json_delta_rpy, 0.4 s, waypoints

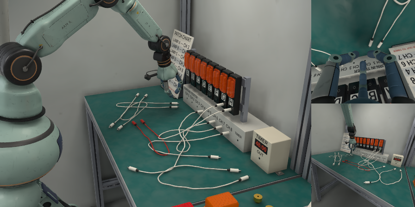R 598 208 104, 27 10 -96, 61 75 25, 24, tips 0 -20 147, 18 10 147, -17 10 146. Base. Camera 23 -1136 681, 32 86 -40, 94 -35 -2

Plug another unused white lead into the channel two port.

{"arm": {"position": {"x": 3.3, "y": 20.4, "z": -7.6}, "rotation": {"roll": -12.4, "pitch": 4.7, "yaw": 41.1}, "thumb": {"thumb_x": 0.0, "thumb_y": 0.8, "thumb_z": -0.4}, "index": {"index_x": -0.1, "index_y": -0.8, "index_z": -0.5}, "middle": {"middle_x": -0.3, "middle_y": 0.1, "middle_z": 0.1}}}
